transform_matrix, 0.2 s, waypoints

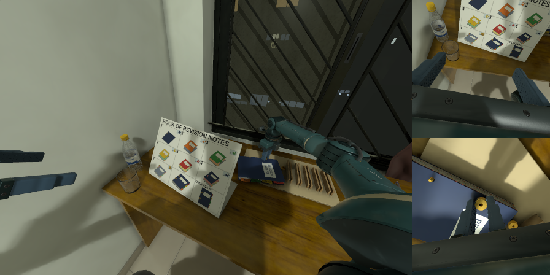R 517 -551 804, 0 0 -100, 15 -99 0, 19. L 403 175 1113, 54 -56 -63, -75 -67 -5, 110. Base. Camera 111 -33 1307, 77 -32 -55, -38 -93 0
right matrix: 0.989 0.148 0.004 0.517 0.148 -0.989 -0.001 -0.551 0.004 0.002 -1.000 0.804; gripper: 0.019
left matrix: 0.390 -0.745 0.541 0.403 -0.495 -0.665 -0.559 0.175 0.776 -0.050 -0.628 1.113; gripper: 0.110
base: 0.000 0.000 0.000

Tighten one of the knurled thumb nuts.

right matrix: 0.925 0.380 0.004 0.517 0.380 -0.925 0.000 -0.551 0.003 0.001 -1.000 0.803; gripper: 0.034
